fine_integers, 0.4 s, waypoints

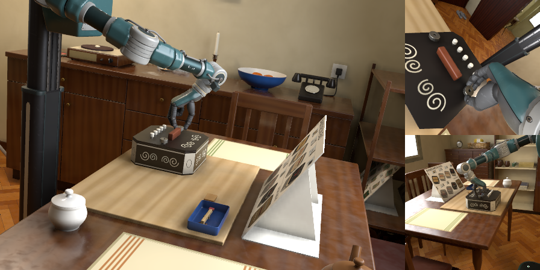R 455 82 876, 0 0 -100, -80 -60 0, 18, tips 15 27 124, 24 61 126, 6 58 126, -10 40 65, -22 39 59. Base. Camera 1115 -1374 1321, -35 89 -28, 91 40 13
45532,8174,87648,-28064,14081,11,1762,1513,2719,12422,2405,6126,12607,624,5836,12562,-992,4037,6505,-2160,3917,5894,0,0,0

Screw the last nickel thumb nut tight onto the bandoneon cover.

45649,8261,87590,-23276,21081,-34,81,1700,4656,11914,2210,4882,12206,576,4989,12163,-987,4019,6097,-2048,3989,5488,10,14,2
